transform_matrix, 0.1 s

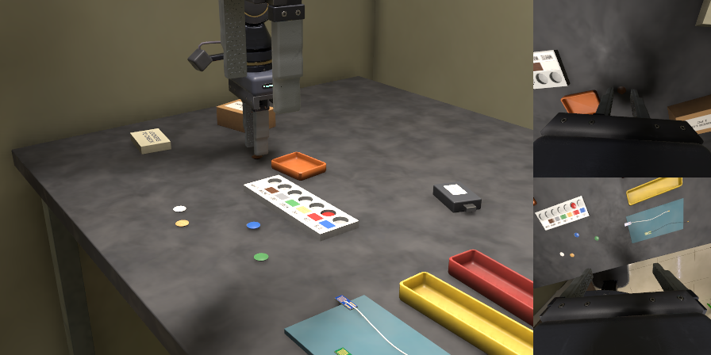R 439 -196 241, 0 0 -100, 0 -100 0, 110. L 582 199 25, 0 0 -100, 0 100 0, 30. Camera 237 -725 393, 33 85 -40, 93 -38 -3
right matrix: 1.000 0.000 -0.002 0.439 0.000 -1.000 0.000 -0.196 -0.002 0.000 -1.000 0.241; gripper: 0.110
left matrix: -1.000 0.000 -0.004 0.582 0.000 1.000 0.002 0.199 0.004 0.002 -1.000 0.025; gripper: 0.030

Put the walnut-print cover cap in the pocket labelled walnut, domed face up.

right matrix: 1.000 0.000 -0.001 0.439 0.000 -1.000 0.000 -0.196 -0.001 0.000 -1.000 0.241
left matrix: -1.000 0.000 -0.004 0.582 0.000 1.000 0.003 0.199 0.004 0.003 -1.000 0.014
